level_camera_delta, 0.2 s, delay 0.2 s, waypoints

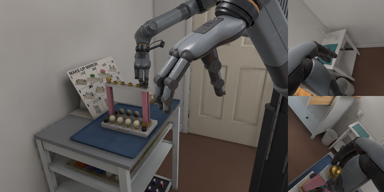R -7 311 912, -1 100 2, -14 1 -99, 31, tips 17 23 124, 26 71 125, 6 71 125, -13 40 67. L 80 147 354, 0 100 0, 96 0 28, 96, tips 17 13 122, 29 -106 123, 6 -107 125, -18 -107 121. Camera 1346, -2 38 92, 100 4 0

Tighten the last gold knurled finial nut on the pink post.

R499499500499397498490t500505500i500495500m500495500r500500500 L499500500500500500500
